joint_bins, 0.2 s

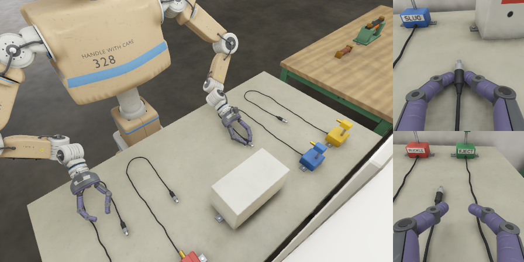R joints 28 52 -102 111 72 -41 131, 409 -325 51, 91 -5 -42, -6 -100 0, 28, tips 0 -22 146, 0 22 146. L joints 33 45 -97 91 49 -36 150, 480 297 11, 91 -3 -41, -3 -100 0, 11, tips 0 15 147, 0 -13 147. Torso joints 588. Base. Camera 848 -227 775, -54 38 -75, 61 79 -4

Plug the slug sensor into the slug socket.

128 128 128 128 128 128 128 57 128 128 128 128 128 128 129 129 128 133 129 125 125 0 128 106 114 128 156 104 128 128 128 128
